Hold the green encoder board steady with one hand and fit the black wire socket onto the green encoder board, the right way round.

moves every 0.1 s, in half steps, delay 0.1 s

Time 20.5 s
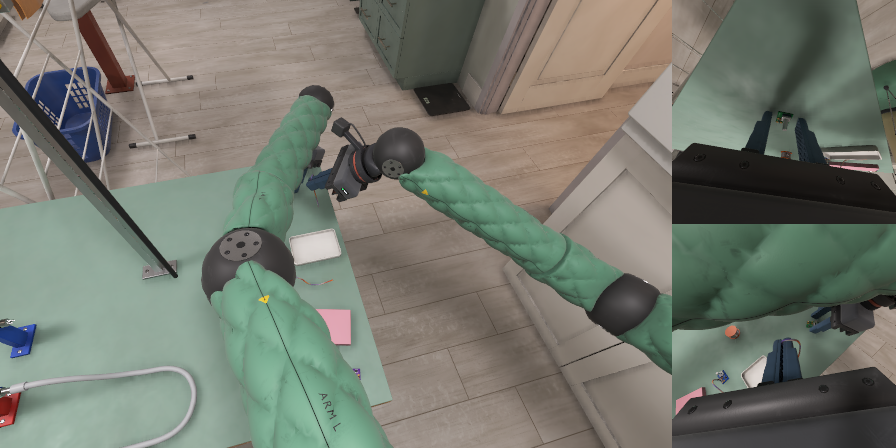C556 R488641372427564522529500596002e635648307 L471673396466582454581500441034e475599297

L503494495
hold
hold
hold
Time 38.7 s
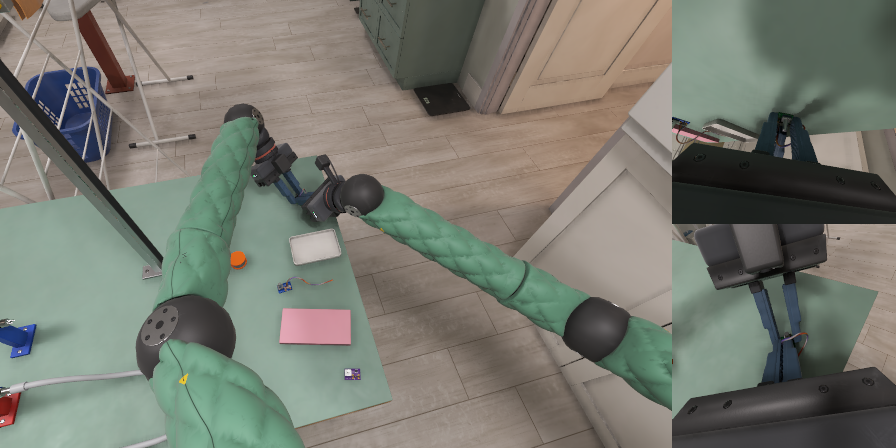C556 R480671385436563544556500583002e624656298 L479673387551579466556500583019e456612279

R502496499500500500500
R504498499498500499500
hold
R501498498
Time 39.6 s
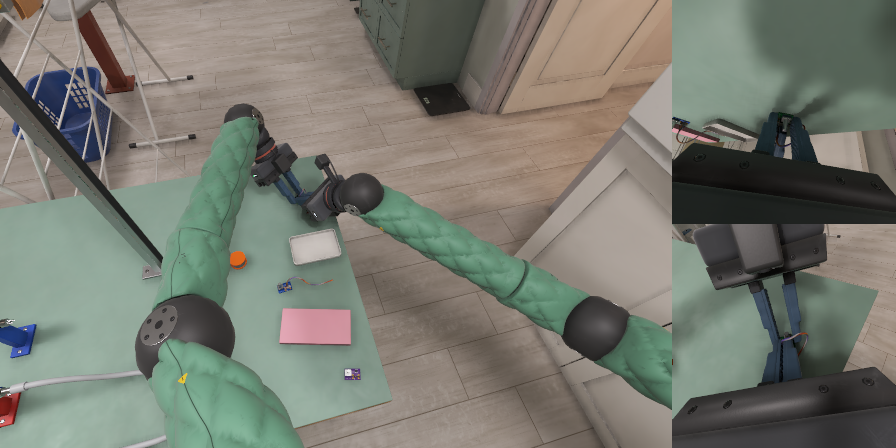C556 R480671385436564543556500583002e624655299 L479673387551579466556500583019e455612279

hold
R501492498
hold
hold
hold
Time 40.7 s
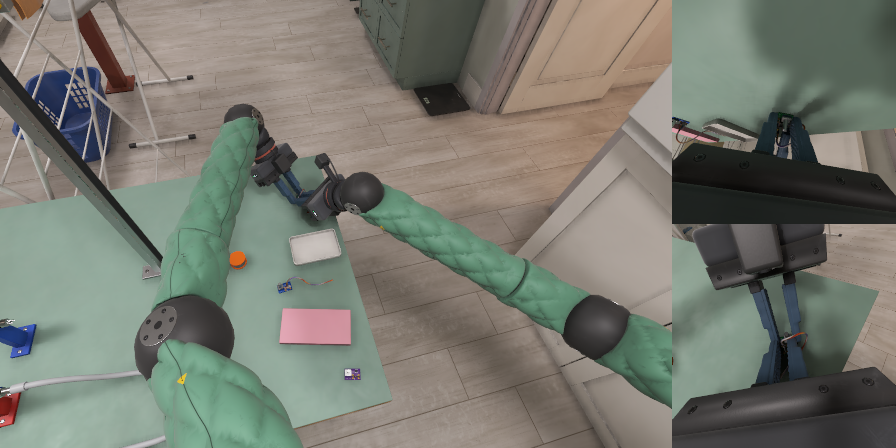C556 R480671385436564542555500583014e624655299 L479673387551579466556500583019e455612279

R503496497
R507492496
R511488493
R518482489
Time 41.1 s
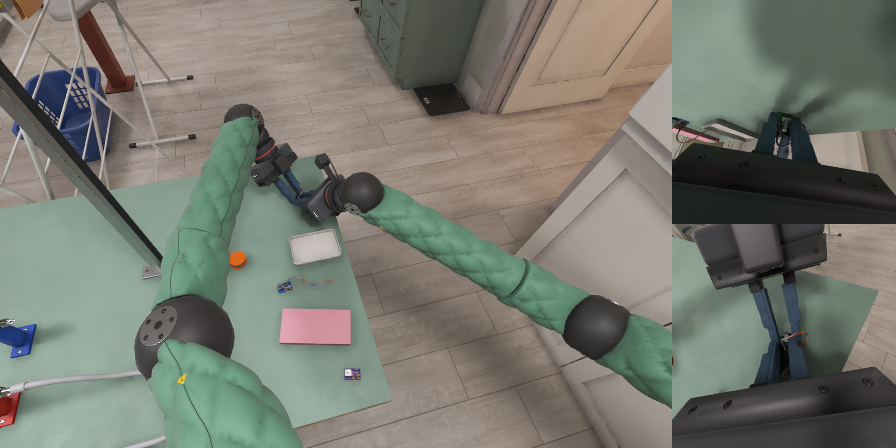C556 R480670384436564543555500583014e624655299 L479673387551579466556500583019e455612279

R525474483 L501496498500500500517
R533460477
R542448472
R546444471
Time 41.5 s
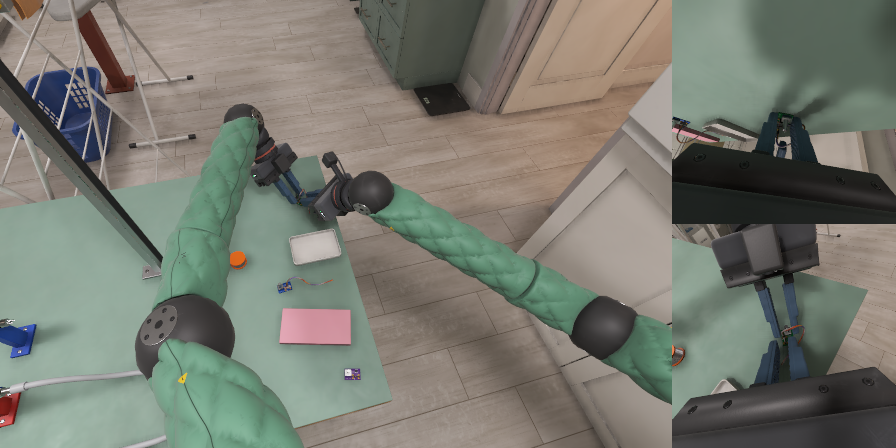C556 R485665381436564543555500583014e630657299 L479673387551579466556500583027e455612279

R542444470
R535450476
R526460483
R519470487 L499492498
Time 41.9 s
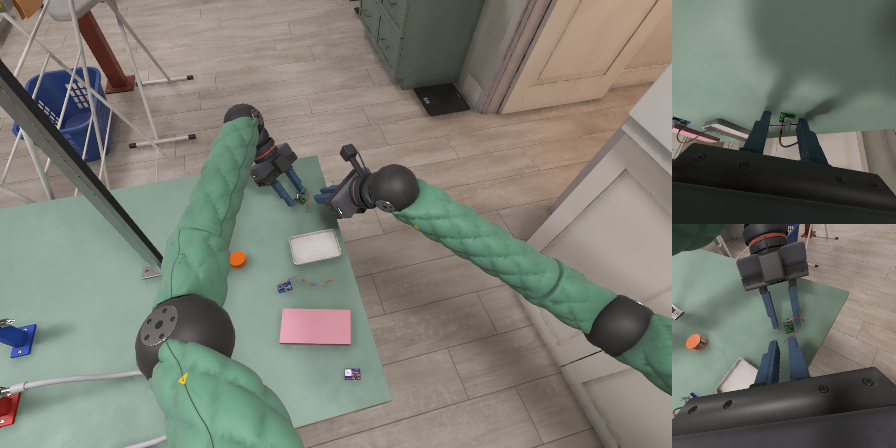C556 R494654375436564543555500583014e638658301 L479673387551579466556500583036e455612279

R514478490 L498486501
L495476503
L491468504
R503496497 L486456508
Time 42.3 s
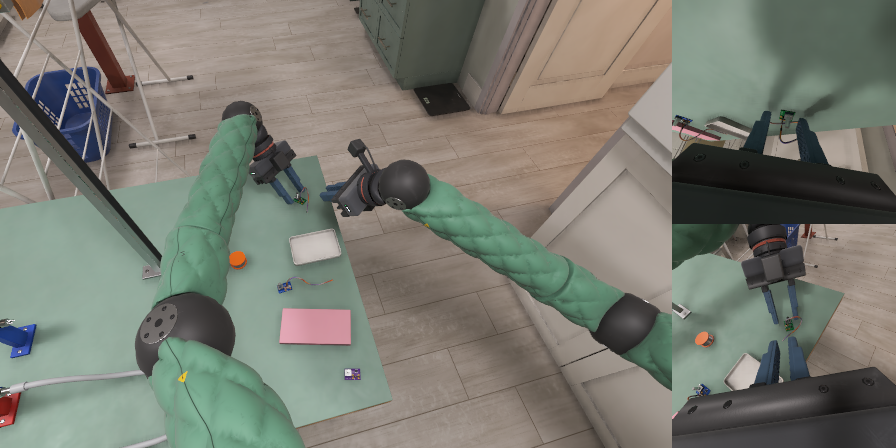C556 R497650373436564543555500583014e640658301 L478671388551579466556500583036e456611280

L482446511
L480438511
R502496499 L482442509
L486448508
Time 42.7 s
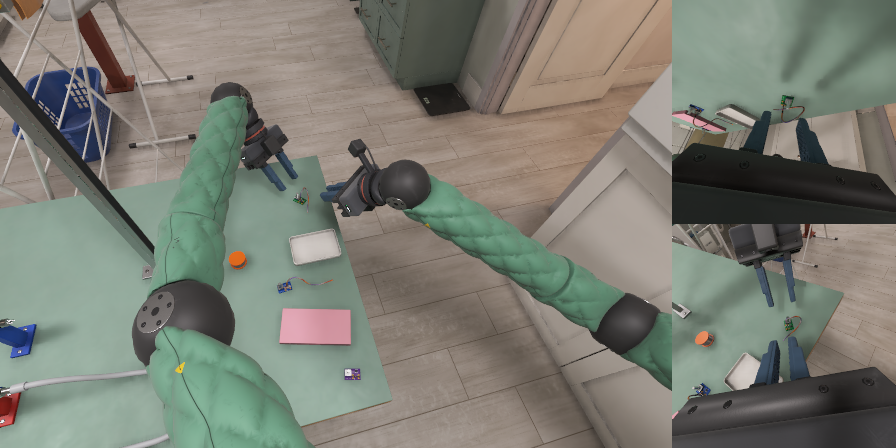C556 R497650373436564543555500583014e640658301 L473661390551579466556500583036e456605282

L489458507
L495470503
L496478501
L499486498
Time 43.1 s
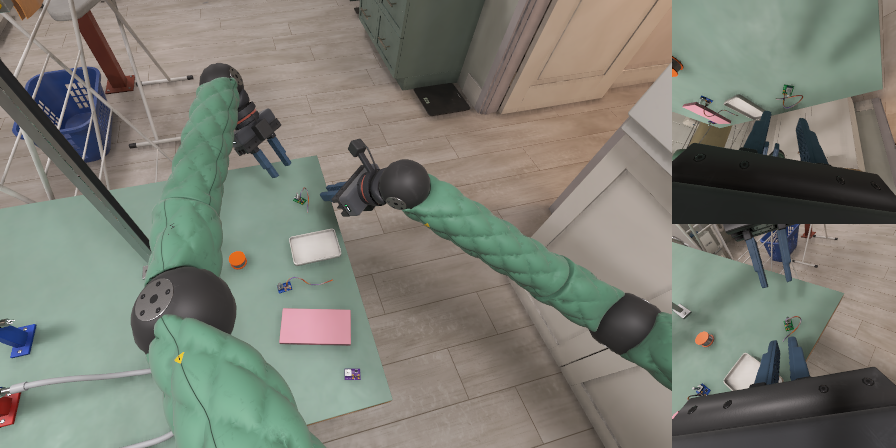C556 R497650373436564542555500583014e640658301 L470652392551579466556500583036e457601284

L501490498
hold
hold
hold
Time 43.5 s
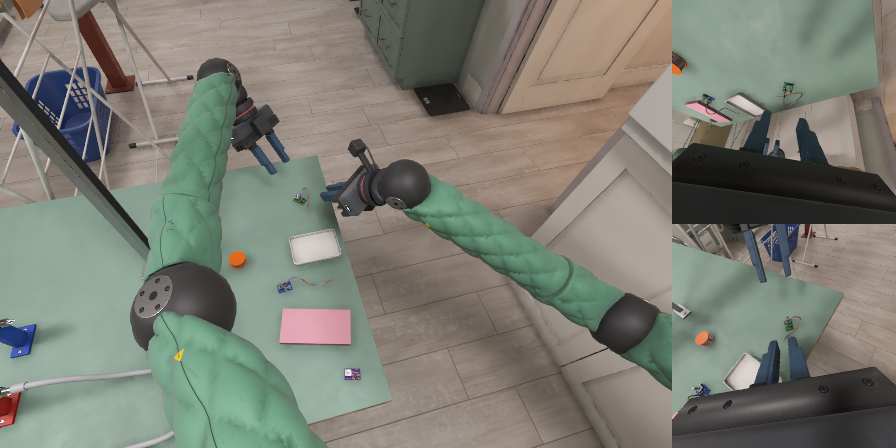C556 R497650373436564543555500583014e640658301 L470650393551579466556500583036e458600285

hold
hold
hold
hold
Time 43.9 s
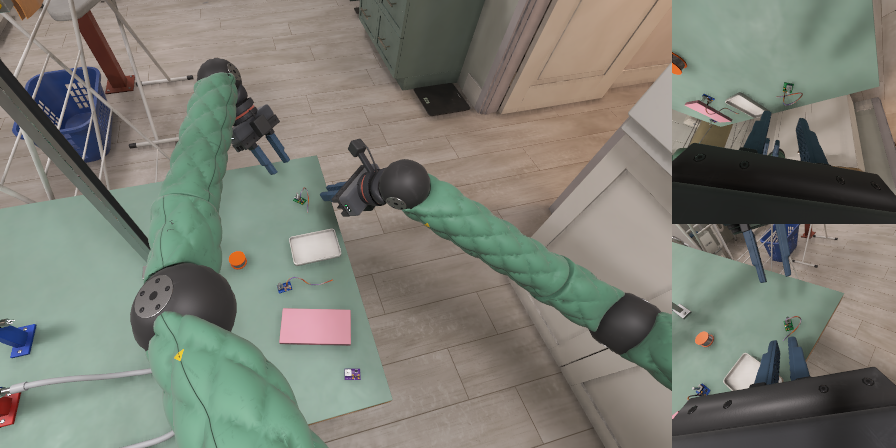C556 R497650374436564543555500583014e640658301 L470650393551579466556500583036e458600285

hold
hold
hold
hold
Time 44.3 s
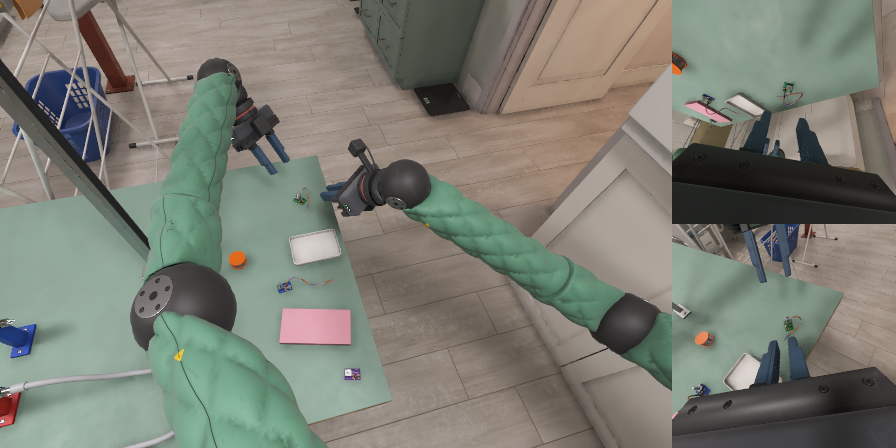C556 R497650373436564543555500583014e640658301 L470650393551579466556500583036e458600285

done
